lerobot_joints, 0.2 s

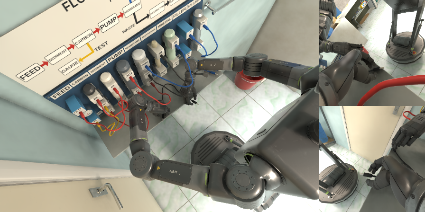R joints 54 11 -66 55 -83 83 124, 403 2 6, -43 -7 -90, -15 99 0, 24, tips 15 27 125, 24 66 125, 6 66 125, -10 40 66, -21 39 60. L joints 63 39 -78 69 -70 80 82, 452 203 37, 0 0 -100, 50 87 0, 21, tips 15 -29 124, 24 -65 125, 7 -65 125, -10 -40 66, -22 -39 60. Torso joints 379. Base. Camera 151 337 972, 35 -16 -92, -64 -76 -11
{"right_j1.pos": 53.7, "right_j2.pos": 10.6, "right_j3.pos": -66.3, "right_j4.pos": 55.1, "right_j5.pos": -83.4, "right_j6.pos": 83.3, "right_j7.pos": 123.5, "right_grip.pos": 25, "right_thumb_x.pos": 14.6, "right_thumb_y.pos": 27.1, "right_thumb_z.pos": 124.7, "right_index_x.pos": 23.6, "right_index_y.pos": 66.3, "right_index_z.pos": 125.2, "right_middle_x.pos": 6.4, "right_middle_y.pos": 66.4, "right_middle_z.pos": 125.3, "right_ring_x.pos": -9.9, "right_ring_y.pos": 40.3, "right_ring_z.pos": 66.0, "right_little_x.pos": -21.2, "right_little_y.pos": 38.6, "right_little_z.pos": 59.5, "left_j1.pos": 63.4, "left_j2.pos": 39.0, "left_j3.pos": -78.2, "left_j4.pos": 69.0, "left_j5.pos": -70.0, "left_j6.pos": 80.3, "left_j7.pos": 82.3, "left_grip.pos": 22, "left_thumb_x.pos": 14.9, "left_thumb_y.pos": -28.9, "left_thumb_z.pos": 124.3, "left_index_x.pos": 23.8, "left_index_y.pos": -64.7, "left_index_z.pos": 125.4, "left_middle_x.pos": 6.6, "left_middle_y.pos": -64.6, "left_middle_z.pos": 124.8, "left_ring_x.pos": -10.0, "left_ring_y.pos": -40.5, "left_ring_z.pos": 66.3, "left_little_x.pos": -21.6, "left_little_y.pos": -38.8, "left_little_z.pos": 60.0, "t1.pos": 378.6, "forward.pos": 0.0, "left.pos": 0.0, "turn_left.pos": 0.0}

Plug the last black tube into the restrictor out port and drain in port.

{"right_j1.pos": 55.0, "right_j2.pos": 8.4, "right_j3.pos": -67.2, "right_j4.pos": 51.4, "right_j5.pos": -83.1, "right_j6.pos": 86.6, "right_j7.pos": 118.8, "right_grip.pos": 16, "right_thumb_x.pos": 14.6, "right_thumb_y.pos": 33.1, "right_thumb_z.pos": 124.7, "right_index_x.pos": 23.6, "right_index_y.pos": 62.3, "right_index_z.pos": 125.2, "right_middle_x.pos": 6.4, "right_middle_y.pos": 61.4, "right_middle_z.pos": 125.3, "right_ring_x.pos": -9.5, "right_ring_y.pos": 40.4, "right_ring_z.pos": 65.7, "right_little_x.pos": -20.9, "right_little_y.pos": 38.5, "right_little_z.pos": 58.9, "left_j1.pos": 62.5, "left_j2.pos": 37.0, "left_j3.pos": -78.6, "left_j4.pos": 65.7, "left_j5.pos": -70.4, "left_j6.pos": 80.8, "left_j7.pos": 78.9, "left_grip.pos": 22, "left_thumb_x.pos": 14.9, "left_thumb_y.pos": -28.6, "left_thumb_z.pos": 124.3, "left_index_x.pos": 23.8, "left_index_y.pos": -63.9, "left_index_z.pos": 125.3, "left_middle_x.pos": 6.5, "left_middle_y.pos": -64.3, "left_middle_z.pos": 125.7, "left_ring_x.pos": -10.0, "left_ring_y.pos": -40.6, "left_ring_z.pos": 66.3, "left_little_x.pos": -21.4, "left_little_y.pos": -38.7, "left_little_z.pos": 60.1, "t1.pos": 378.6, "forward.pos": 0.1, "left.pos": 0.0, "turn_left.pos": 0.0}
